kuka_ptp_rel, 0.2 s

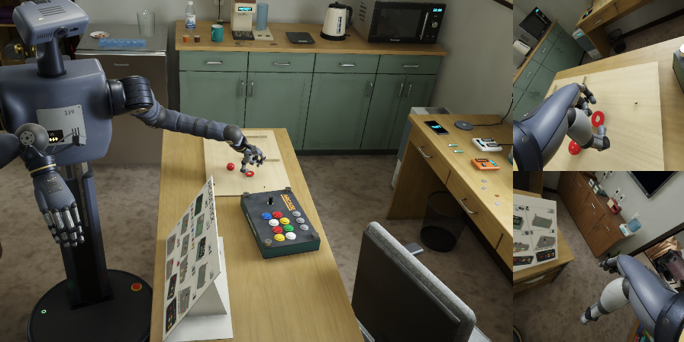R joints 85 29 -70 116 59 -94 65, 499 -34 352, 0 0 -100, 97 26 0, 96, tips 15 -12 123, 21 106 124, 4 106 125, -13 107 122, -28 104 102. L joints -50 17 63 105 17 -73 67, 14 684 53, 1 0 -100, 34 -94 0, 30, tips 16 -16 107, 16 -78 107, 6 -43 74, -10 -40 66, -21 -39 59. Torso joints 769. Base. Camera 1470 -32 1130, -74 38 -55, 41 91 7

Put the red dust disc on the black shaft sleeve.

L: PTP_REL {A1 -0.43, A2 -1.12, A3 0.89, A4 -2.27, A5 0.18, A6 1.79, A7 -0.56}
